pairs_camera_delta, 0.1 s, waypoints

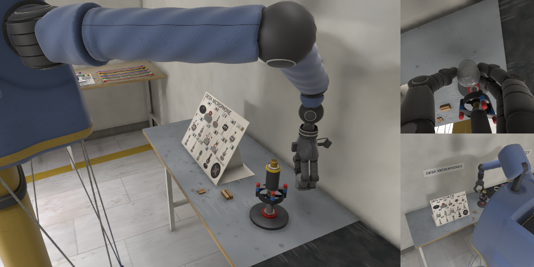R 365 167 1129, 3 90 44, 5 43 -90, 39, tips 0 -31 176, 15 31 177, -15 30 178. Base. Camera 797, -3 -89 -45

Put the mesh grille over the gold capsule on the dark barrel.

position x=-25 y=-64 z=-43 rotation rx=-1.0 ry=-14.3 rz=-6.7 grip=-15 thumb thumb_x=+0 thumb_y=+10 thumb_z=-3 index index_x=+0 index_y=-8 index_z=-2 middle middle_x=+0 middle_y=-7 middle_z=-2 | base forward=+0 left=+1 turn_left=+0.0
